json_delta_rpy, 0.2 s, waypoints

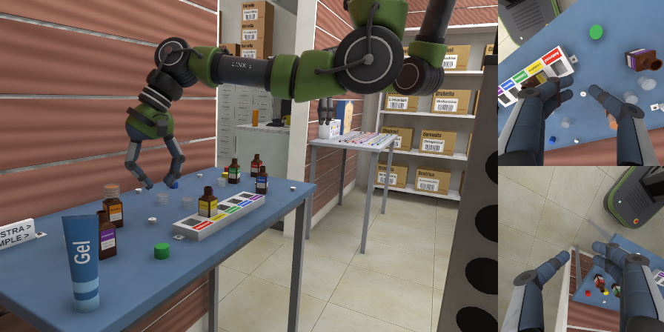R 501 -375 998, -5 5 -100, -70 71 7, 33, tips 0 -25 146, 12 24 146, -12 24 146. L 414 409 912, -4 -11 -99, 36 92 -11, 22, tips 0 20 145, 12 -19 147, -12 -19 146. Base. Camera -155 765 1091, 66 -72 -22, -73 -68 4

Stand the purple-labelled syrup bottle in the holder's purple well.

{"right": {"position": {"x": -0.4, "y": -0.2, "z": 0.1}, "thumb": {"thumb_x": 0.0, "thumb_y": -0.3, "thumb_z": 0.1}, "index": {"index_x": 0.0, "index_y": 0.4, "index_z": 0.1}, "middle": {"middle_x": 0.0, "middle_y": 0.4, "middle_z": 0.1}}, "left": {"position": {"x": 2.0, "y": 64.7, "z": 0.4}, "rotation": {"roll": 1.0, "pitch": -0.2, "yaw": -0.1}, "grip": 0.18, "thumb": {"thumb_x": 0.0, "thumb_y": 0.4, "thumb_z": 0.5}, "index": {"index_x": 0.0, "index_y": -0.4, "index_z": -0.1}, "middle": {"middle_x": 0.0, "middle_y": -0.8, "middle_z": 0.0}}, "base": {"forward": -0.1, "left": 0.0, "turn_left": 0.0}}
